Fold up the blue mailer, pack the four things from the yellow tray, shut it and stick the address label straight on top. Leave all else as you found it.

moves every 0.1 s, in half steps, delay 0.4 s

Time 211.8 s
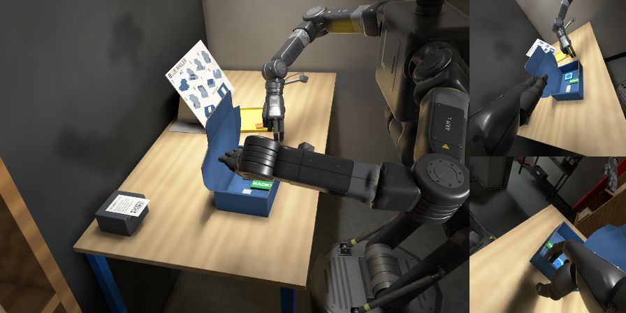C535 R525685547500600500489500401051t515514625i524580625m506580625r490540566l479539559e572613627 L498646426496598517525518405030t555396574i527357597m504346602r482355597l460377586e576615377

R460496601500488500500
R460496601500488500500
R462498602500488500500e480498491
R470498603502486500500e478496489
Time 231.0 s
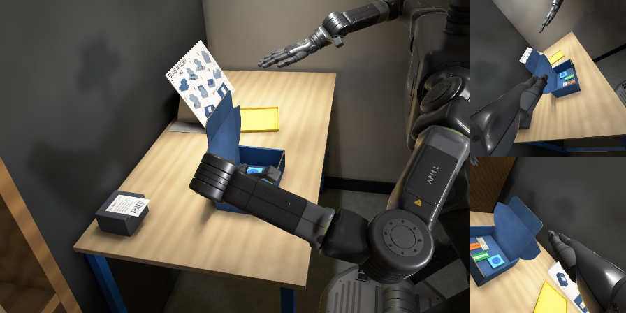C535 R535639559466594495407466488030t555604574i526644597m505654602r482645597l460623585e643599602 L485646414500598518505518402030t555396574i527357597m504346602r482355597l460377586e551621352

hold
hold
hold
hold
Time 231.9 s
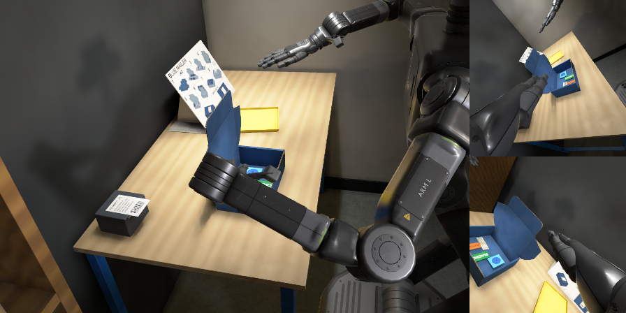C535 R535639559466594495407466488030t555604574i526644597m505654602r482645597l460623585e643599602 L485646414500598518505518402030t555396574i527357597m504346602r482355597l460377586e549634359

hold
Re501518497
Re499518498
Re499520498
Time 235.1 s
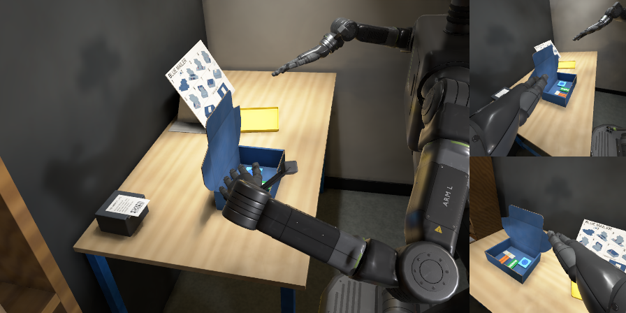C535 R548643554480585452402484514030t555604574i526644597m505654602r482645597l460623585e654629594 L504651417536585539550518415030t555396574i527357597m504346602r482355597l460377586e564638352

R512506498469508490500 L522498513510478469500
R511506500469508490500 L520498514509478471500
R510506503470508488500 L516498515509478471500
R508504504470508488500 L515496518509478471500
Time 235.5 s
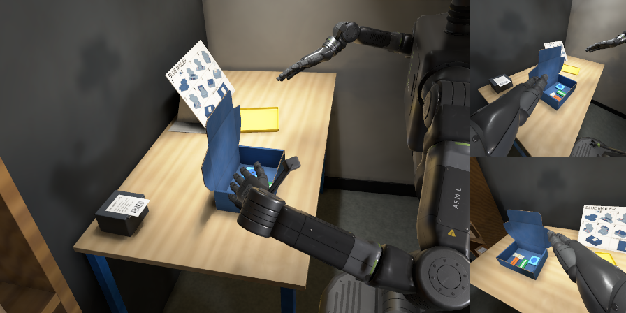C535 R552644552483575436403496522030t555604574i526644597m505654602r482645597l460623585e657634590 L510651420546573550566510425030t555396574i527357597m504346602r482355597l460377586e570640350

R503506503469508490500 L513496517509478471500
R503506503469510492500 L511496517510476471500
R503506503471510490500 L508496516510476471500
R501506504471510490500 L506496517509476471500
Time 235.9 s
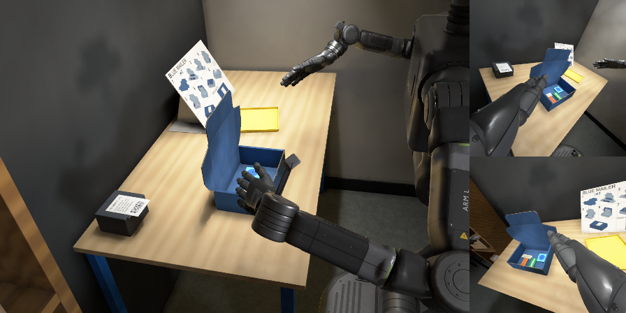C535 R554645552484560422404509527030t555604574i526644597m505654602r482645597l460623585e660638586 L515650423551559563578498438030t555396574i527357597m504346602r482355597l460377586e576641348

R498508505471512490500 L504496518509476471500
R498510505471512491500 L502496518511476472500
R496512501472514493500 L501498519512474474500
R489514500475518494500 L501500521510472475500
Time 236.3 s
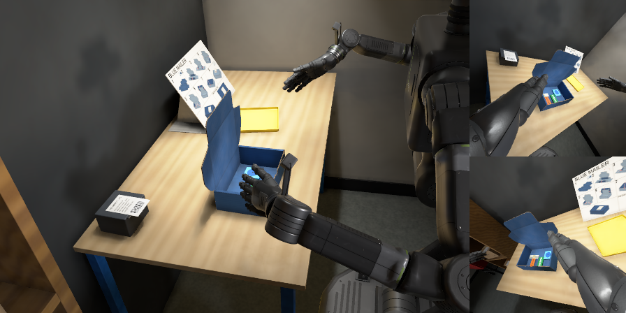C535 R555646552481542411407522530030t555604574i526644597m505654602r482645597l460623585e662642583 L517649427550543575586485451030t555396574i527357597m504346602r482355597l460377586e582642347

R468514493482524496500 L500502523507470478500
R445516488491526499500 L495506527506466483500e526496495
R423514488496522501500 L475510543507466491500e501498497
R410510493499518503500 L451514558505468496500e469504507
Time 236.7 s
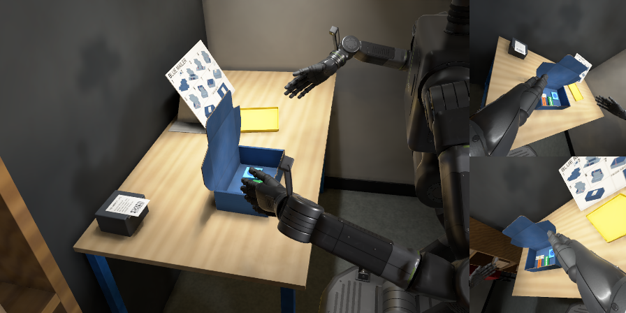C535 R555647552474524407412534533030t555604574i526644597m505654602r482645597l460623585e664646579 L517648432542528586589471466030t555396574i527357597m504346602r482355597l460377586e587643347

R401508496501514502500 L429512569503474501500
R401506496501512502500 L417510571503480501500
R401506496501512502500 L412510569503484501500
R403506497501512502500 L412508567501486502500
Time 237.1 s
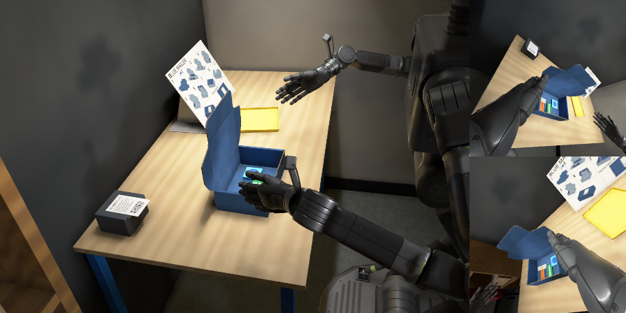C535 R542650550459518410418537544030t555604574i526644597m505654602r482645597l460623585e660650578 L514649439523519595592462485030t555396574i527357597m504346602r482355597l460377586e591643346

R405506497501510504500 L412506567500488504500
R405504497503510503500 L410506567500488504500
R405504497503510503500 L410506567500490504500
R405504497501510504500 L409506565500492506500
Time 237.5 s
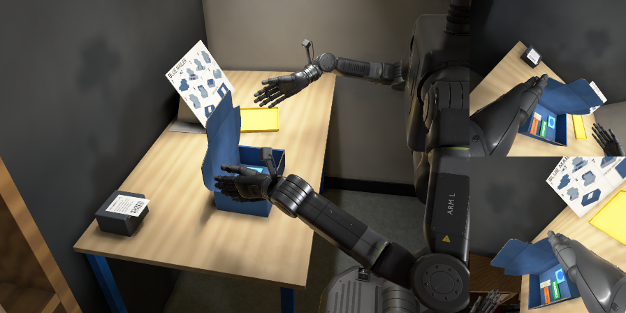C535 R521652549452517414422536551030t555604574i526644597m505654602r482645597l460623585e642655579 L497651454510517598593463497030t555396574i527357597m504346602r482355597l460377586e576649354

R404504495502510506500 L411506565500492506500
R411502495504508505500 L416506561500494506500
R445502497 L448502538498496505500
R480498499
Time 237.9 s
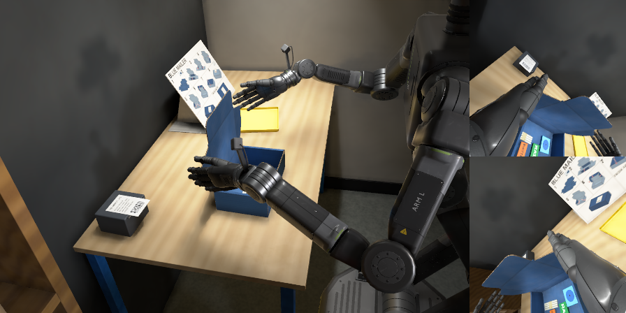C535 R501653549446516417424534556030t555604574i526644597m505654602r482645597l460623585e623660574 L478652468503516599594466503030t555396574i527357597m504346602r482355597l460377586e561658372

R502498499503502501500 L502498499
hold
hold
R500498500
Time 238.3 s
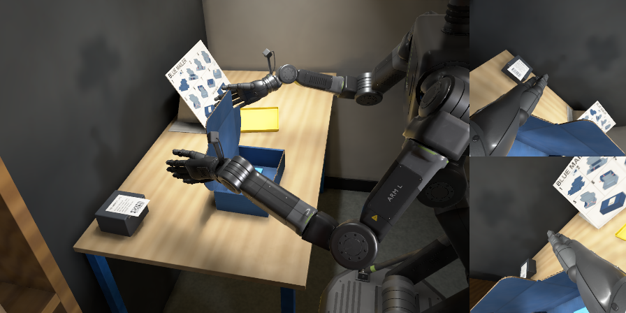C535 R485654548443516420426531559030t555604574i526644597m505654602r482645597l460623585e608660568 L463654478499516599595470506030t555396574i527357597m504346602r482355597l460377586e550659388

hold
L499498498
L499498496
hold
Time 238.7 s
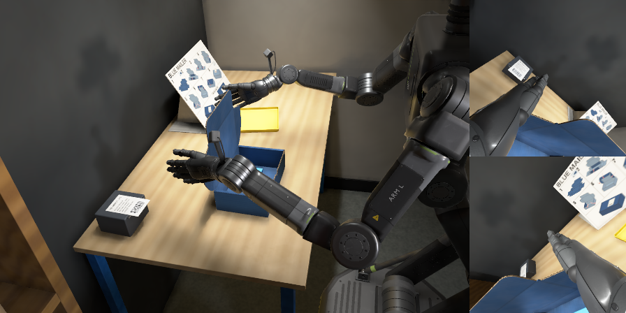C535 R486654548442516420426530560030t555604574i526644597m505654602r482645597l460623585e608660568 L464654478498516599595470507030t555396574i527357597m504346602r482355597l460377586e550659388

hold
hold
R506498481 L519498517502500499500
R513498461 L538496529502498499500
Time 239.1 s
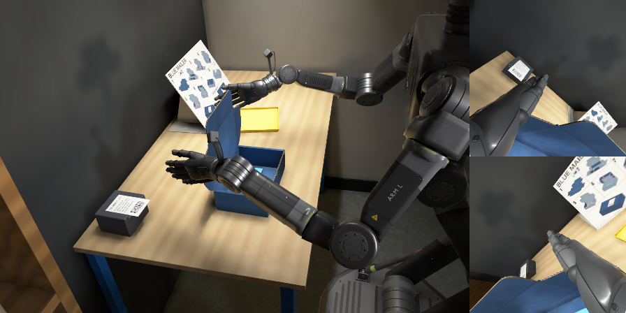C535 R485654548442516420426530560030t555604574i526644597m505654602r482645597l460623585e608660568 L463654478498516599595470507030t555396574i527357597m504346602r482355597l460377586e550659388

R529500457 L553498523
R543498465498502501500 L558498506
R550502467500506500500 L560502501500494500500
R546504464500510500500 L559504504500490500500
R539506456498510501500l500499502 L559506515502490499500
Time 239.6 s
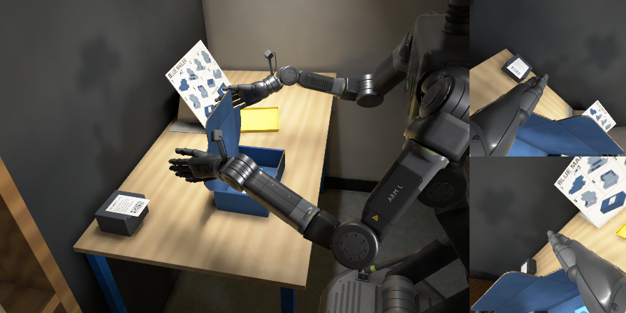C535 R486654544442517420426530560030t555604574i526644597m505654602r482645597l460623585e609662566 L466654481498516599595469507030t555396574i527357597m504346602r482355597l460377586e552660390

R530508448498510501500 L558508525502490499500
R520508437496508501500l499497504 L555508539504490499500
R510508435496506501500l499496504 L547510547504492499500l500503503
R499508434496504500500l499497504 L537508555504494499500l500503503
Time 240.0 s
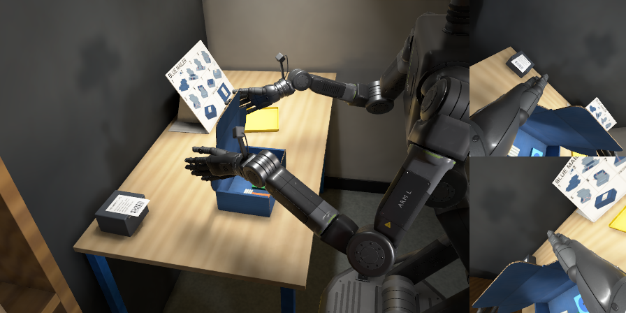C535 R495655538438517423429530564030t555604574i526644597m505654602r482645597l460625582e617667561 L478655481493517598595470512030t555396574i527357597m504346602r482355597l460376583e561666389

R492506439498504501500l499497503e490516450 L529506555
R492502460498502501500l499499501e491508476 L517502541l499502503
R496500482r500499501l499499501
Rm500501499r500499502 Lm501500500
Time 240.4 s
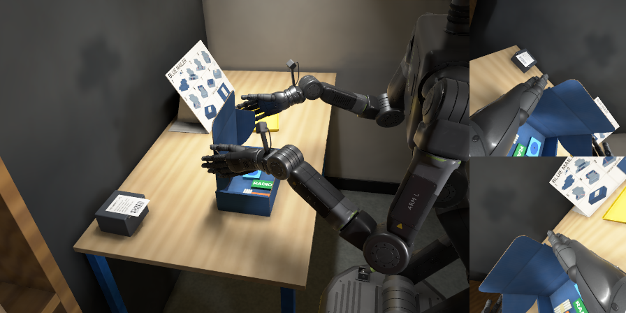C535 R500656527433517428434529569030t555604574i526644597m505654602r482645597l460623585e621674549 L488656487485517598594470519030t555396574i527357597m504346602r482355597l461377585e573674398

Rl499499500 Lm500501500r500504504l499502502
Ri501498502 Lm500501501r500504505l499502502
R499500492m499499501r501497503 L505500509i500502503m500502502
R514506486i501497502m499498502r500498503l500498501 L521506505504504500500r499504505l498502501
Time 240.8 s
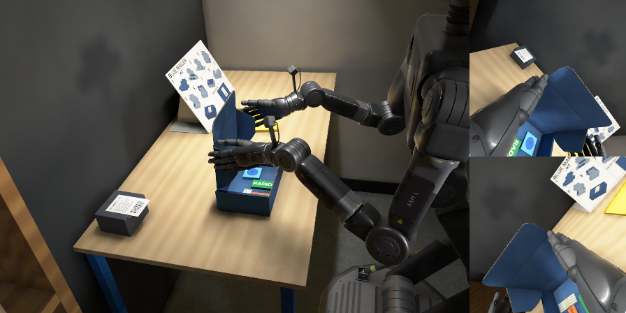C535 R499657520431517430436529571031t555604574i526645595m505655601r482646595l460623586e620676542 L491657493483517597593470522031t555396574i527356595m504345601r483352594l461377585e576677406

R534514481499496503500i500497503m499499501r500497504l500497502 L538514499m500502502r499506507
R546522479498496505500m499498501l500499501 L552522496504504500500
R547526478498496505500m499497502r499495505l500500499 L554528495505504502500i500503503m499501502r499506507e550506473
R543532478m499496503l500501500 L550534497m499502502r498506507e549502471
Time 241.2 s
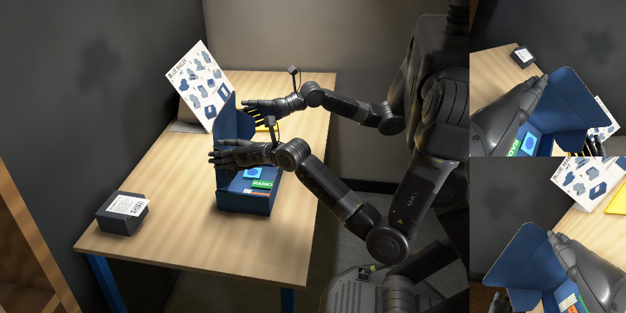C535 R499657520430517430436529571032t555604574i527645595m505656600r482647595l459623584e620676542 L491657493483517597593470522031t555396574i527355595m504346601r483352594l461377585e577677406

R539538479497496503500i499497503l501501500 L545538496504504500500m499501502r498507507
R535542479t502500500i499497503r498495506l501498504 L540542498504504500500l501500501
R533546479496496501500i499497503m497496504l501497503 L538546499m498502502r497507507
R530548478496496501500t499500501i499497503r497494506l501497503 L536548500504504499500i500499499m498504504
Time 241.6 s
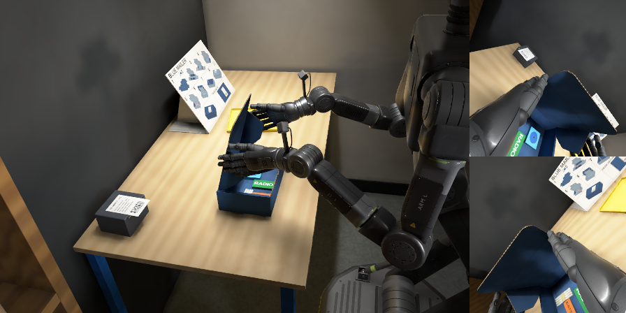C535 R508660518430516430435526571030t555604574i528644596m505654600r484647595l459622584e630678540 L500660491482515597594473522030t555396574i527356597m505346602r484353595l459378586e586678402

R525550480498496501500t499500501m495496505 L532550499504504500500t499500500m498503503l501500500
R515538482i498499502r498495505 L522540502m496503503r497507507l500499499
R503522486t500499502m497496505l500501499 Lt500500501i500499499m495504505
Rt501498502m498495506r499496505l499502498 L503508508t499499501m496505505r498506506
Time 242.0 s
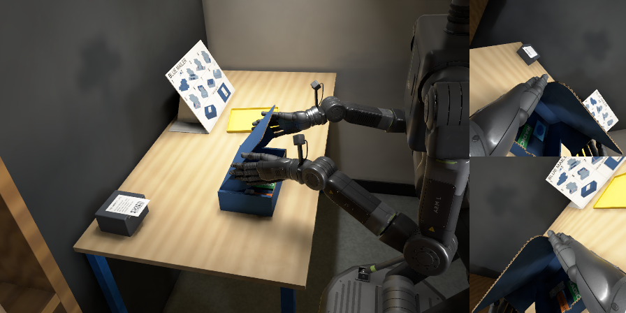C535 R516668515429514431434524572028t556604573i527641598m507654600r483646596l460622586e641678536 L508668489481514597595476522030t555396574i527358599m506345601r484354596l460378586e597678398

Rt501498502i495500501m498496505r499497504 L501506508t500500501i499500500m496505506r499504505
Ri495500500m498496505r499498502 Lm497506506
R493504488m499496505r500498502 Lt498499500i498501501
Rt500499502i497500500m499497504 Lm498506507r500504504
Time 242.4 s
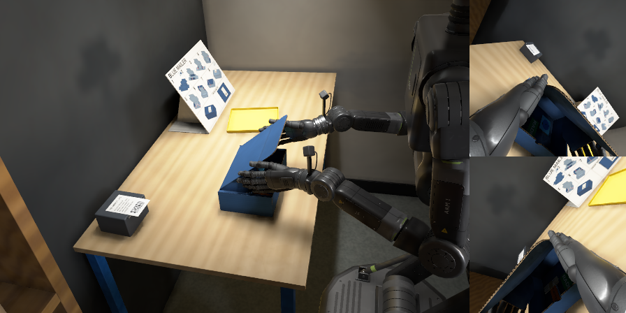C535 R520674514429513431434521572028t555605573i529642598m504653601r482644598l461621587e647677534 L512674487481513597595478522031t555396574i528357597m505345599r481356598l460377586e603678396

Rt502499502i497499501r500499501 Lm499506506r501504504
Rt500499502r500499500 Lt499500501m499506507
Rt500499502m500497503 Lm500506507r501503503
R496502501i499498502m500498503r500499500
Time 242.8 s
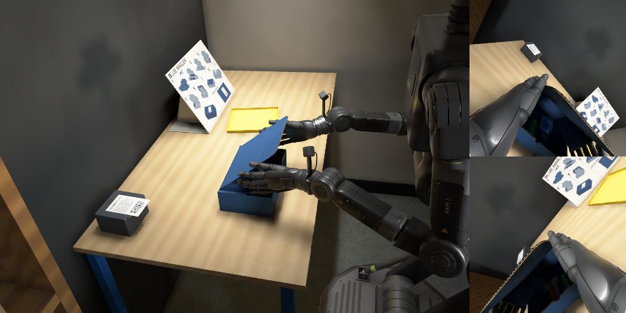C535 R520675514429513431434522572029t555604574i527643597m503653602r482643600l460623585e647677534 L512674487480513597595478522031t557396574i527356596m503345600r481358600l460377585e603678396

R508494540t501499502r500498502 Lm500507508r501502502
R515484569501492497500t499500501m500498502e513468610
R515480563512484498500t499501499i501500501 Lt501500500r501499499
R511484541523478498500t497502499i502501499m501501498r500502499 Li501500500m500503503r500498498
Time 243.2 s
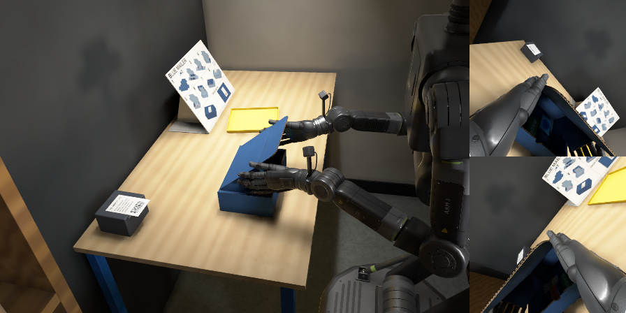C535 R520674514429513431435523572030t557604574i525644596m503654602r482643599l460623585e647677534 L512674487480513597595477522030t557396574i527356596m503345600r481358601l460377585e603678396

R506490523526474497500 Lt499500500m500502501r500499499
R502496518528474496500t499501499r500502498 Lm501501501r500497497
R501498519528474496500m500504495 Lm501499499
R502500518528474496500 Lm500497497
